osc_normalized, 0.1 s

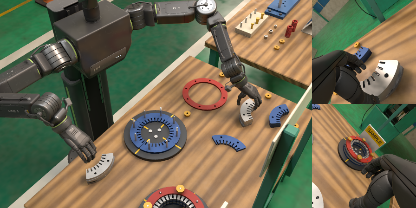R 454 -358 237, 0 0 -100, 96 29 0, 54, tips 13 6 105, 18 72 105, 3 73 106, -11 73 102, -23 74 92. L 629 351 67, 0 0 -100, -90 -44 0, 58, tips 12 -4 105, 18 -75 105, 3 -75 105, -11 -75 102, -23 -76 91. Base. Camera 1113 -652 1172, -50 47 -72, 69 72 -1

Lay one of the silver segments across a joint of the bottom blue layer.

[0.000, 0.000, 0.000, 0.000, 0.000, 0.000, -0.34, 0.000, 0.000, 0.000, 0.000, 0.000, 0.000, 0.000, 0.000, 0.000, 0.000, 0.000, 0.000, 0.000, 0.000, 0.000, -0.005, -0.005, -0.005, 0.002, 0.000, 0.007, -0.45, 0.000, 0.000, 0.000, 0.000, 0.000, 0.000, 0.000, 0.000, 0.000, 0.000, 0.000, 0.000, 0.000, 0.000, 0.000, 0.000, 0.000, 0.000]
